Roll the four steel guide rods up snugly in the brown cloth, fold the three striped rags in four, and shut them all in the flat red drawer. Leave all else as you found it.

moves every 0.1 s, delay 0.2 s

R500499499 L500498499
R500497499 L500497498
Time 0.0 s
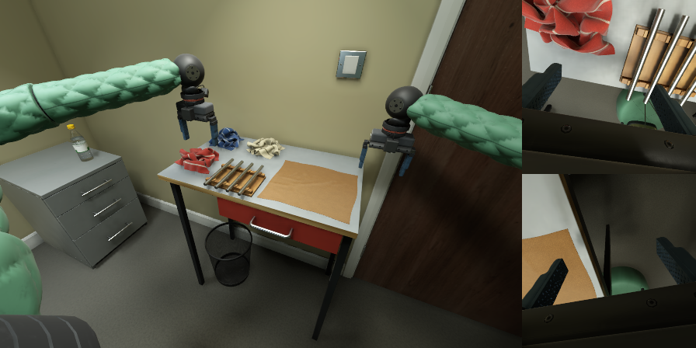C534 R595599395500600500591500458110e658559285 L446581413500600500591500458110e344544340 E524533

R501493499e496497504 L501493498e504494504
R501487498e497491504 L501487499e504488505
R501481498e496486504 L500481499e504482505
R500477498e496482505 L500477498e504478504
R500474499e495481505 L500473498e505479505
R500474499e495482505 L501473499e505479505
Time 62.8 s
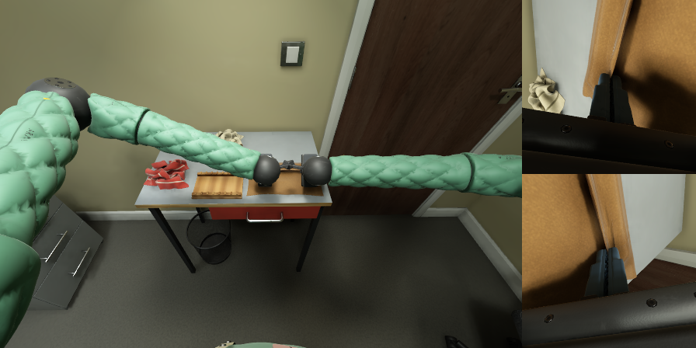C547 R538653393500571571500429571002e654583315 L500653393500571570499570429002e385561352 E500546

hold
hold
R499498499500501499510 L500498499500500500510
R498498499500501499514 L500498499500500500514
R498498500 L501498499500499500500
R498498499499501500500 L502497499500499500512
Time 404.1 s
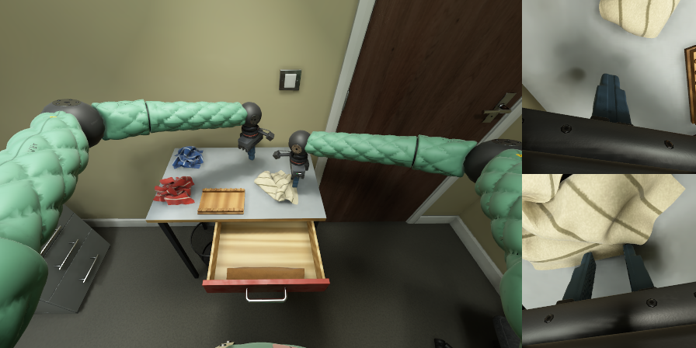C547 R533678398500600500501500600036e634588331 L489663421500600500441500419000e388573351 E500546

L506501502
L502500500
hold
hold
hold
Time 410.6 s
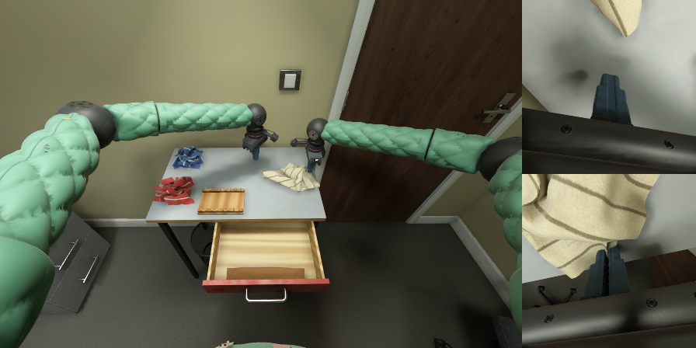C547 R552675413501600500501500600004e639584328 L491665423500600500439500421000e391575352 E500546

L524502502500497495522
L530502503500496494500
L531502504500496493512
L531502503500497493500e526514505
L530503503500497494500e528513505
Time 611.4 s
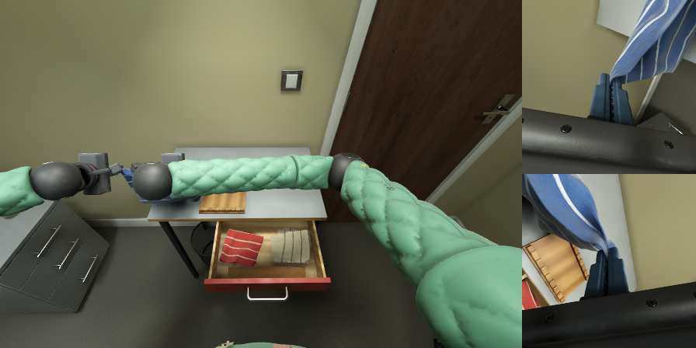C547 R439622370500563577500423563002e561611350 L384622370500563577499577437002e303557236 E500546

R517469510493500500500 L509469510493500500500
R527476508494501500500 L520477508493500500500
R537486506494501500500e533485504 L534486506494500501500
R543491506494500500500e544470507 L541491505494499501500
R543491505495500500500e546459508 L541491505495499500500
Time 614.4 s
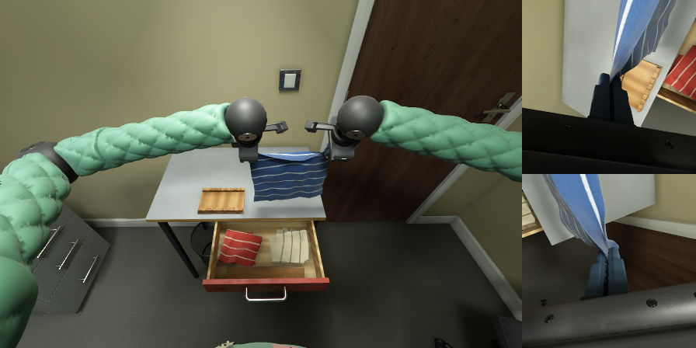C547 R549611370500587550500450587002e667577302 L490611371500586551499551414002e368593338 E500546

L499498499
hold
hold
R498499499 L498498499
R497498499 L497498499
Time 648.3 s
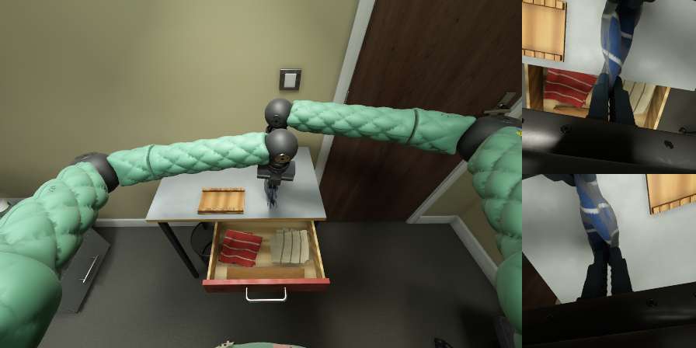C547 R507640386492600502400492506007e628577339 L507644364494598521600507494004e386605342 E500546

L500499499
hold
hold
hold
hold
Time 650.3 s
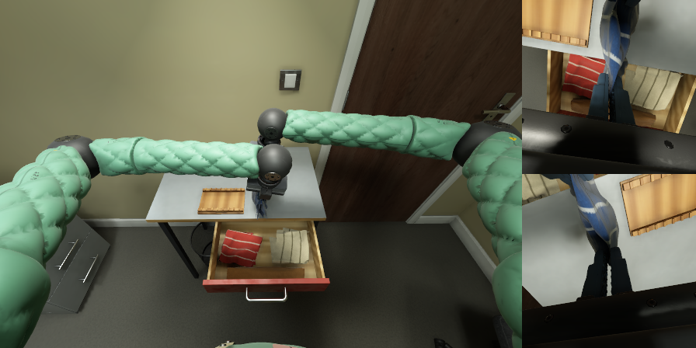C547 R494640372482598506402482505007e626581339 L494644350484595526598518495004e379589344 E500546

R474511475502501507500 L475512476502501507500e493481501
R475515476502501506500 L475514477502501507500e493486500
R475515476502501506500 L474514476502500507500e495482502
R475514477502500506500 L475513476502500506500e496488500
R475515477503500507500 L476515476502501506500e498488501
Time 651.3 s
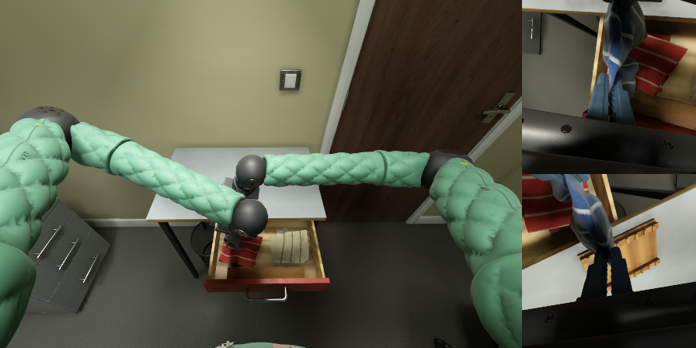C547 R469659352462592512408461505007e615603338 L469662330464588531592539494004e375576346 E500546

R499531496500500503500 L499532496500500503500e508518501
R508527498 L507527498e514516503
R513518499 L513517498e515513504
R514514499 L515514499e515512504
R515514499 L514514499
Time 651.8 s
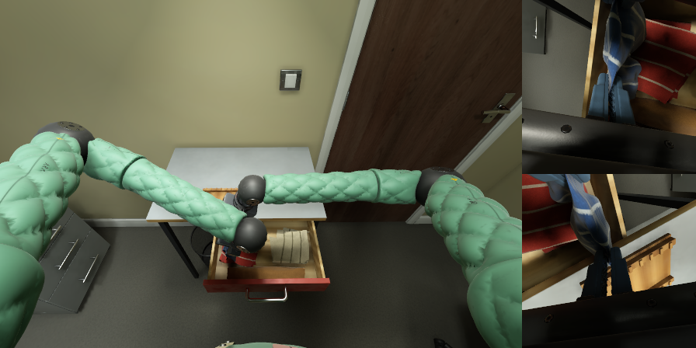C547 R470674350458590512410457505007e617612333 L470677328460586531590543495004e380585346 E500546

R517512499 L517512499
R520511499 L520511499
R521510499 L522510499
R522510499 L522510499e523511505
R523508499 L523508499e524509506
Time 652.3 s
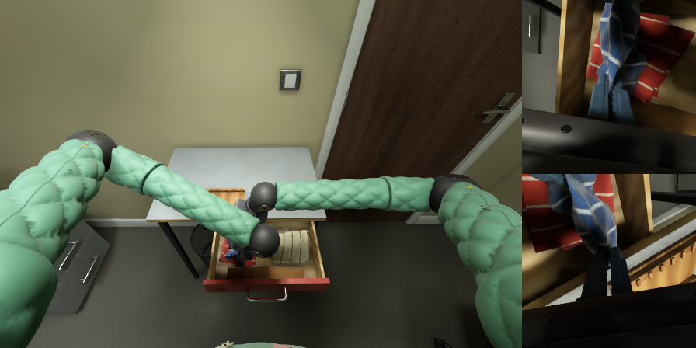C547 R479681350458590512410457505007e625613327 L479685328460586531590543495004e390593348 E500546

R523506499 L523506499e523509505
R522505499 L522505499e521508504
R521505500 L520505499
R512503499 L513503499
R503500499
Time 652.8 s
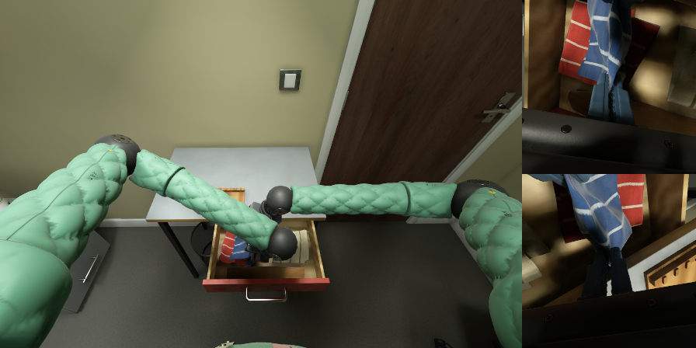C547 R491685350458590512410457505007e635611321 L491689328460586531590544495004e402598351 E500546

hold
hold
hold
hold
hold
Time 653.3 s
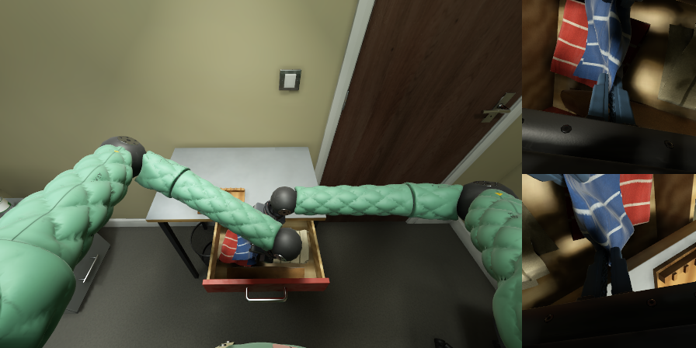C547 R492685350458590512410457505007e636611320 L492689328460586531590543495004e403598351 E500546

L499499500
L499499500
R499499499
hold
hold
R505503499500500501500 L505503499
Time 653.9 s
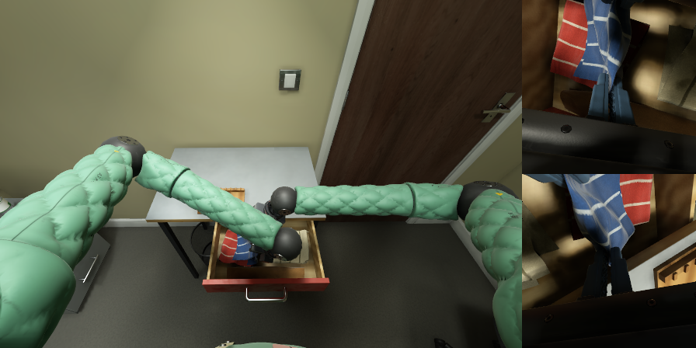C547 R492685350458590512410457505007e636611320 L492689329460586531590543495004e403598351 E500546

R511508500 L511507499500500501500
R515510500501500501500 L514509498500500502500
R514509500501500501500 L514508498
R512509499500500501500 L512508499501500501500
R509509500500500501500 L510508500
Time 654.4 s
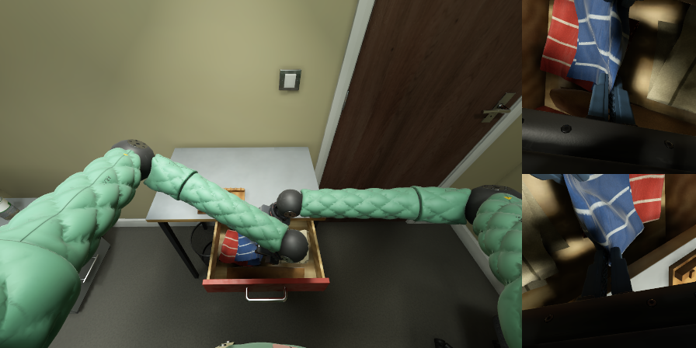C547 R497689351456589513411455505007e640611316 L497693328459586531589545495004e409602351 E500546

R508508500500500501500 L508508500500500501500e513504501
R508508499500500501500 L508508499
R507507499 L507506499
R506506499 L506505499
R505505500 L505505500
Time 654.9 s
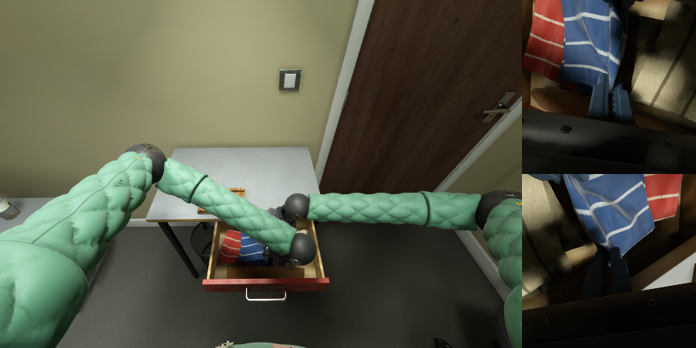C547 R502694351454588512412454505007e644611312 L502698329457585531589546495004e416605351 E500546

R504505500 L504505499
R502502499 L502503499
hold
hold
R499499499
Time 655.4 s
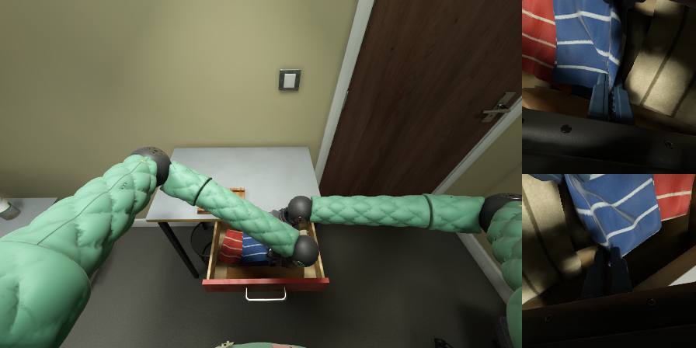C547 R504696351454588512412454505007e645612311 L504700329458585531589546495004e418607350 E500546

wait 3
R499499500
hold
R499499499
hold
hold
R500498499501500501504 L500498498500500501510
R500497499501500501506 L501497498
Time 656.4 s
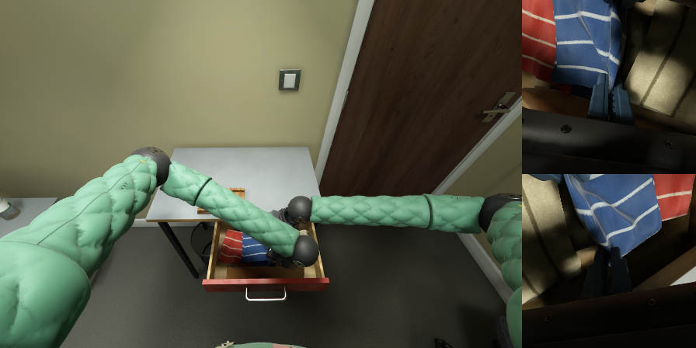C547 R504697351454588512412454505007e645612311 L504700329458585531589546495004e418607350 E500546

R500497499 L501497499500500501500
R500497499500501501507 L500497500500500501512
R500497499 L500497499500500501500
R500497499 L500496499
R501496498 L501495499
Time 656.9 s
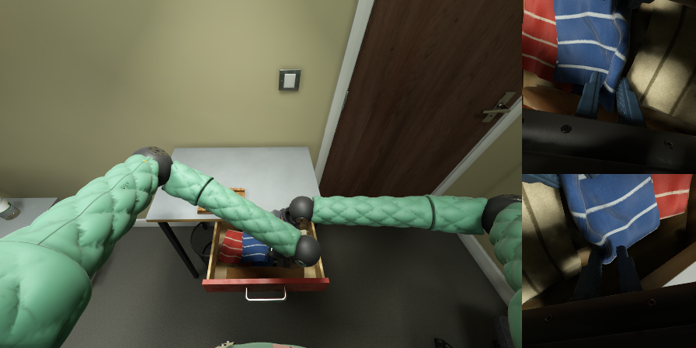C547 R505696351453587513412452506020e646612310 L505699329456584531588548495021e419607351 E500546

R503494498 L502494498
R504493498 L504494498
R504492497500500500503 L504493498
R507488496500500499500 L507488497e507493504
R510482496500500498500 L511482495500500498500e515482508
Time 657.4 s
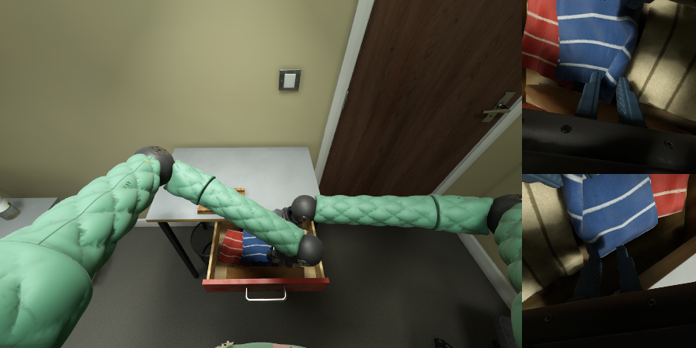C547 R507693350453587513413452506020e648610309 L507697328456584531588548495021e420606351 E500546

R512479495500500498500 L513479495e518473512
R513479494500499497500 L513478495500500497500e513478509
R512476494500500494500 L512475495500500495500
R510470493500500492500 L511470493500500492500
R510470492499500491500 L509470493500500491500
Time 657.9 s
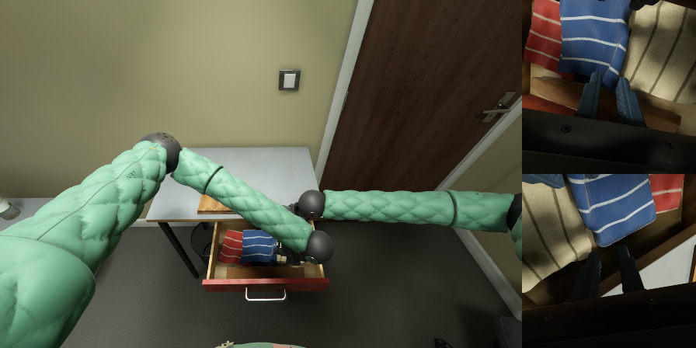C547 R513683348458590513410457505023e653602308 L513686326460586531590543494021e426597355 E500546

R511469493499500490500 L511469493500500490500e491489503
R511469493500500490500 L511469493500500490500e492488503
R510471493500500491500 L511471493500500491500
R506481495500500494500 L506482496
L501493498500500498500
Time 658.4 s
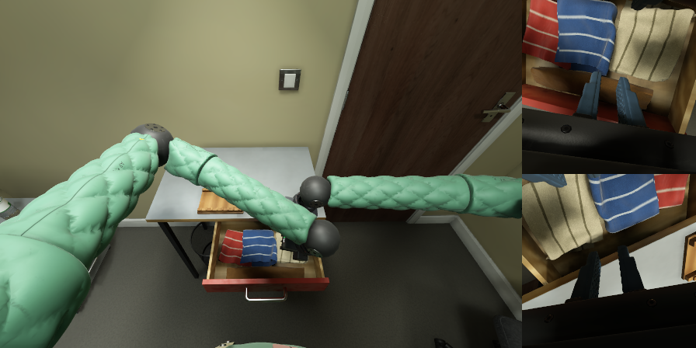C547 R519667345473595513404472506023e655593311 L519670323476592531596527495021e422591356 E500546

hold
hold
hold
hold
R508492500499501499505 L497497493500506501503
R516486501499503497511 L494494487500512502500
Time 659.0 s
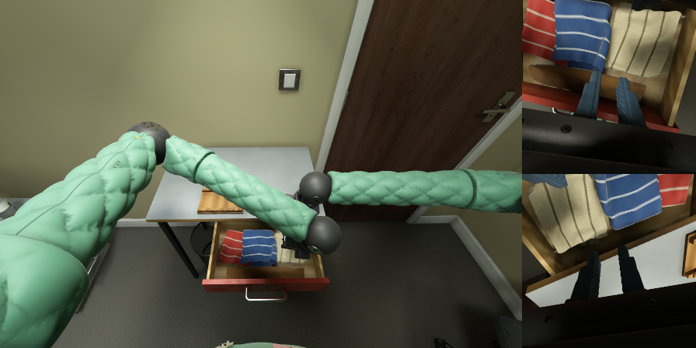C547 R520665344475596513404474506023e654592312 L520669322477592531597525494021e421591356 E500546

R520483501499504497500 L493492485501514502500
R520484501499503497506 L493493485501514502500
R520484502499503497500 L493492485500514502500e503485503
R520485502499504497507 L493493486500514503500
R523485499499504497500 L491497485500515504500
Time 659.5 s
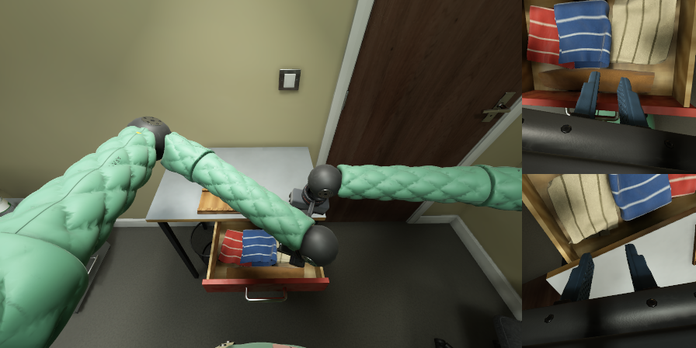C547 R529659345480597512403479511040e660585307 L517666316482591536592529474024e423585358 E500546

R527487495500505497506 L490502484500515504503
R527487493500505497500e516485482 L490504484501515504500
R528487493500505497507 L489504483501516505500
R527487494500504497500 L490503484500516505500e508488503
R527487493500504497507 L490503484500516505500e508488503
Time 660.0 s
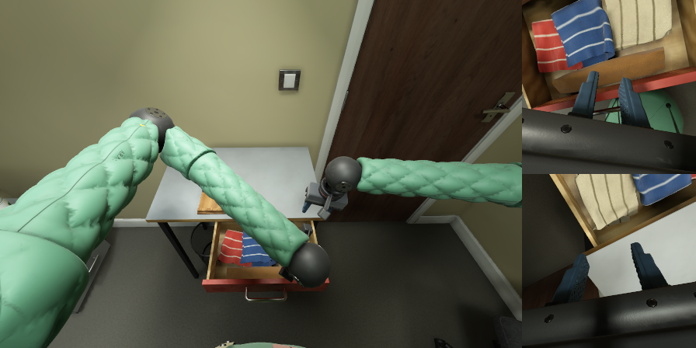C547 R543652344486598513403484520060e669577297 L512666308486590541579535450027e426581359 E500546

R528487494500504497500 L489504484500516504500e509490501
R528487493499505497506 L489504483500517504503
R528487493499505497500 L489504483500517505500
R527487494500505497507 L490503484501516505500
R528487494500505497500 L490504484501515505500
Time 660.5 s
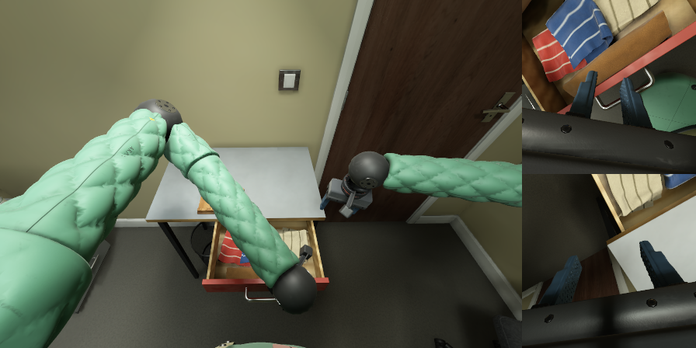C547 R558646341492599513405488528073e677571284 L507669300492589545556541428030e432576361 E500546

R529487493500504497510 L490505483500516505500
R532489489500504498500 L491513484500515505500e518497499
R536490485500504499510 L492520485501515506503e523501499
R538491483500504499500 L494524485501515507500e526505498
R537491484500504499510 L494524485501515507500e526508496
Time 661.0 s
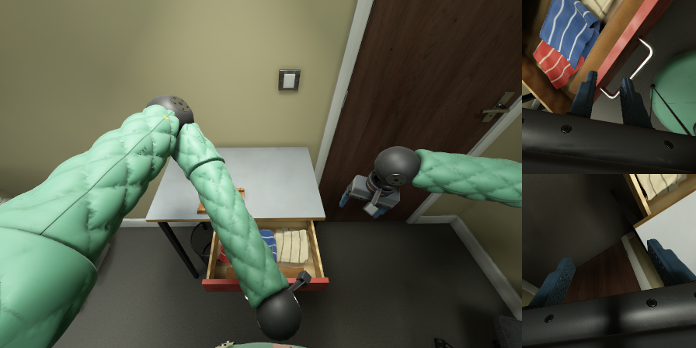C547 R575640337497599514407492536099e685565265 L502674292497588548529546416030e443576361 E500546

R537491484500504498500 L493524486501515507500e526507496
R534492485500503498500 L493523487501513506500e525508495
R521494490500502499500 L495515492501508504500e516505497
R506497497 L498504497
hold
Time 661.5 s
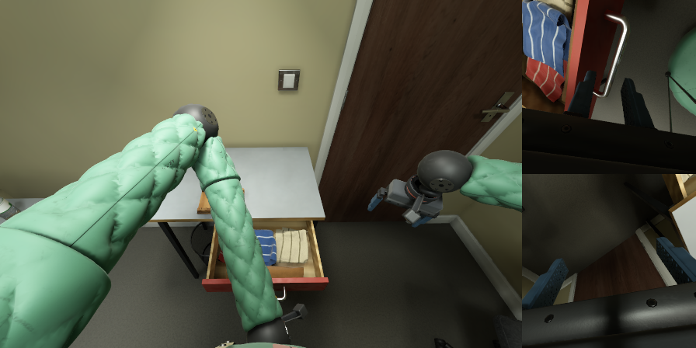C547 R594636329500599514409494542110e690559243 L499687286500586550501550414033e456581359 E500546

hold
L500507504500501500500e483508501
L500515508e469519500
R499498498 L499519511e463523499
L499519511499500499497e463522497
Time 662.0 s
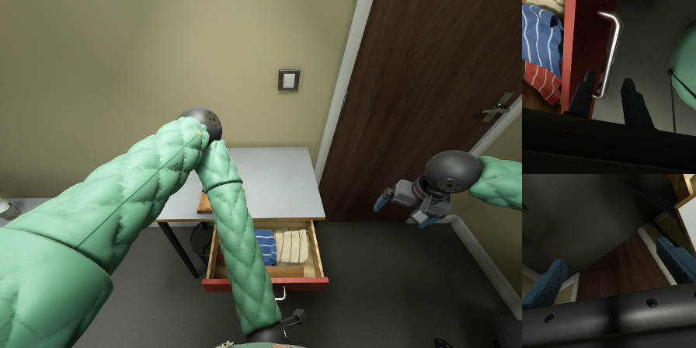C547 R595636329500599514409494542110e690559243 L499690287500586550499550414033e449586358 E500546

L499519512e461523495
L499518511e466522494
L499510506e481512496
Le493503499
hold
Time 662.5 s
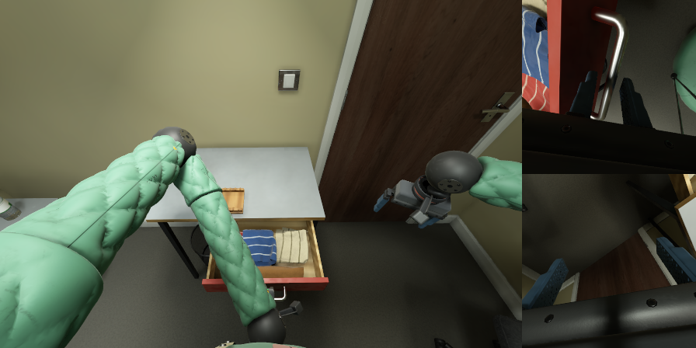C547 R595636329500599514409494542110e690559242 L499700293500587549499549413030e433597356 E500546

L500499499500500500480
hold
hold
hold
L499499500501500500497
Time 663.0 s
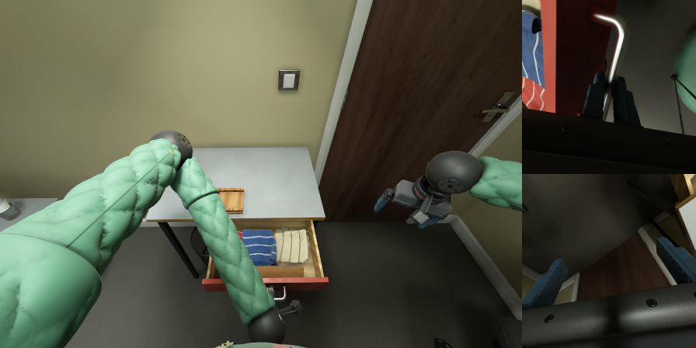C547 R595636329500599514409494542110e690559242 L499701293500587549500549413012e433597356 E500546

L499499500501501500505
hold
L499499500500501500500
hold
hold
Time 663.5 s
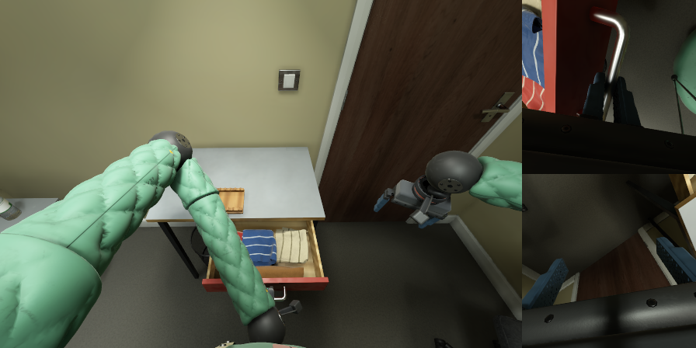C547 R595636329500599514409494542110e690559242 L499701294500587550500550413012e433597356 E500546

L499499502e494500500
L499499505e487503498
L499499508e484503498
L499499510e482503498
L499499514e476505496
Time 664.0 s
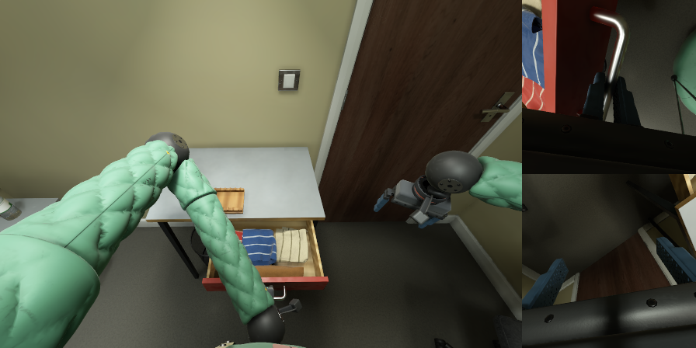C547 R595636329500599514409494542110e690559243 L499701295500587549500549413012e428599356 E500546

L499499518e470507494
L499499522e467506493
L499499524e466506492
L499499529e462508489
L499499533e468502492
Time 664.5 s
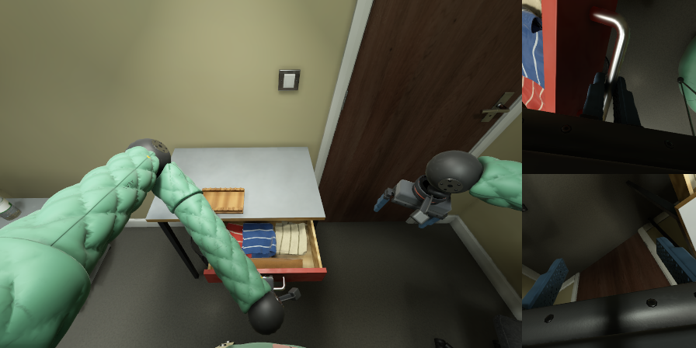C547 R595636329500599514409494542110e690559242 L499701303500587549500549413012e412603352 E500546

L499499536
L499499537
L500499538
L499499538e494482504
L499499537e496481505
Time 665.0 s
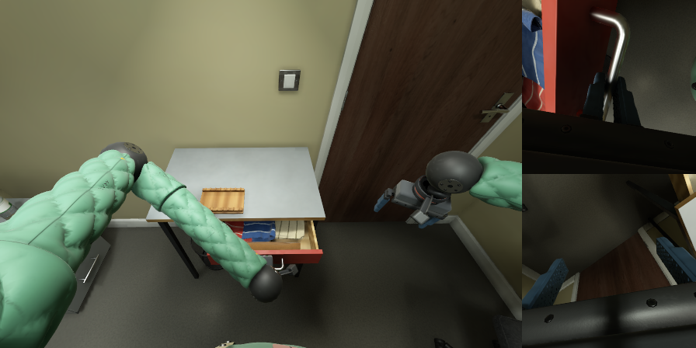C547 R596636329500599514409494542110e691559242 L500701321500587549500549413012e400600351 E500546

L499499534e497482505
L500499530
L500499529
L500499523
L500499519
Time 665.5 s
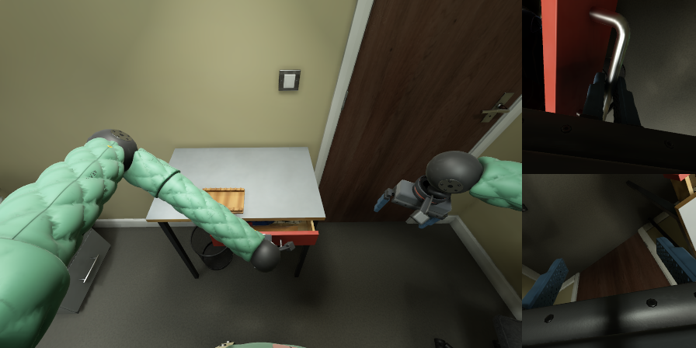C547 R596636329500599514409494542110e691559242 L499701338500587549500549413012e397592352 E500546

L500499514
L500499512
L500499509
L500499507e504494503
L500499504e505497502
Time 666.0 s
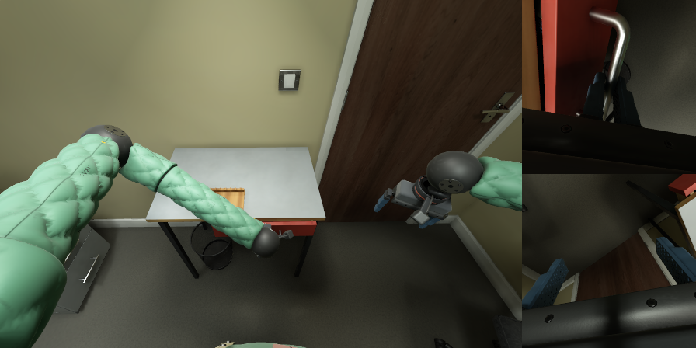C547 R596636329500599514409494542110e691559242 L499701347500587549500549413012e395590352 E500546

Le503499501
hold
hold
L500499501
L500499503
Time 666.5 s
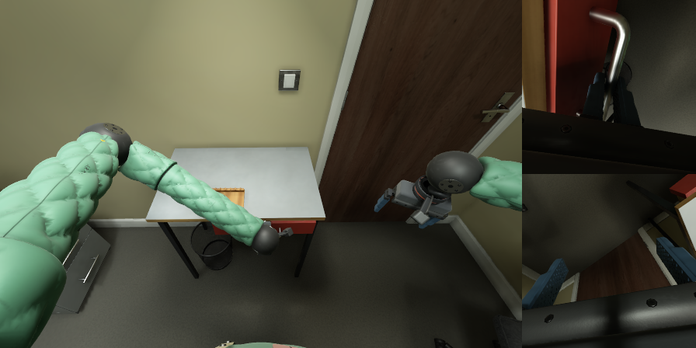C547 R596636329500599514409494542110e691559242 L499701348500587549500549413012e396589353 E500546

L500499505
L500499505
L500499504
L500499504
L500499505
